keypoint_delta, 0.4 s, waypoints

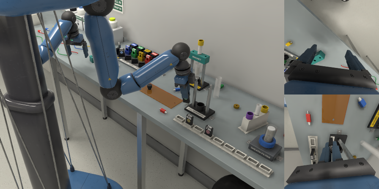R 200 730 1073, 19 98 7, 46 -15 87, 11. L -362 738 1492, 7 99 13, -97 4 26, 94. Base. Camera 824, 0 56 83, 100 0 0

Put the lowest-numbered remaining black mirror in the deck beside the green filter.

R429506627503499514489502497 L500500500 B500500500
